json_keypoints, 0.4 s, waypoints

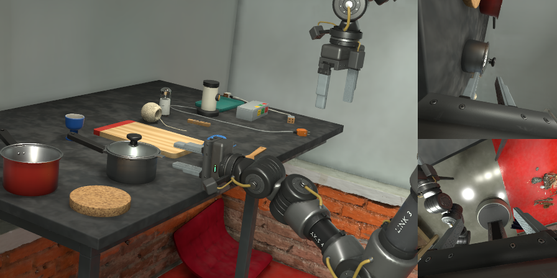R 457 -9 241, 0 0 -100, 0 -100 0, 110. L 695 210 82, 99 13 -4, 4 0 100, 36. Camera -240 1331 555, 58 -76 -28, -77 -63 11
{"right": {"points": [457.1, -9.3, 361.2, 457.0, 55.6, 241.2, 457.1, -74.4, 241.2]}, "left": {"points": [575.9, 194.4, 87.0, 696.1, 209.6, 109.6, 693.6, 209.4, 53.7]}}

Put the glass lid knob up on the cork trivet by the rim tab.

{"right": {"points": [457.0, -9.0, 361.3, 456.9, 56.0, 241.3, 457.0, -74.0, 241.3]}, "left": {"points": [604.6, 199.6, 78.9, 724.5, 214.8, 96.7, 722.5, 214.6, 50.4]}}
